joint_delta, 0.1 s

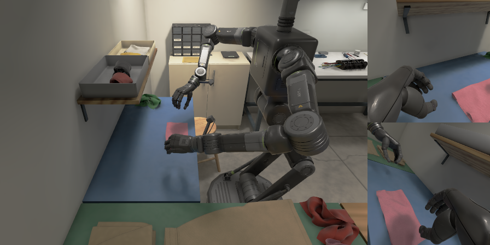R joints 84 48 -124 115 -27 -25 114, 434 -69 920, 25 37 -90, 67 60 43, 37, tips 15 21 124, 21 73 125, 4 73 125, -13 73 122, -28 75 109. L joints 45 74 -78 105 -44 0 150, 458 262 916, 20 -59 -78, -95 6 -29, 23, tips 15 -28 124, 21 -66 125, 4 -66 125, -13 -67 121, -28 -68 109. Torso joints 369. Base. Camera 430 1033 1538, -1 -84 -55, -100 1 0

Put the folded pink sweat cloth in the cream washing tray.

R530483498458503593490502t500499500i500501500m500502500r500502500l501502500 L406471661411536648479500t500500500i500500500m500500500r500501500l500500500 B500500500
